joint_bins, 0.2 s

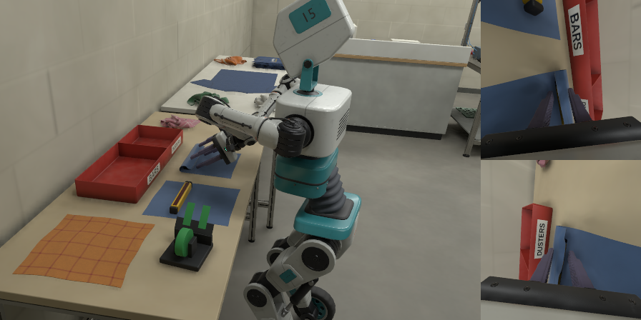R joints 90 48 -121 123 4 -55 11, 551 -141 32, 82 23 -53, -51 -14 -85, 36. L joints 96 -8 -122 100 44 -94 45, 514 -6 32, 81 23 -54, 52 14 84, 36. Torso joints 292. Base. Camera -272 1360 770, 36 -84 -42, -91 -41 5

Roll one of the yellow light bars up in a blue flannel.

150 121 121 124 178 138 109 91 130 141 142 130 144 142 112 91 130 128 128 128
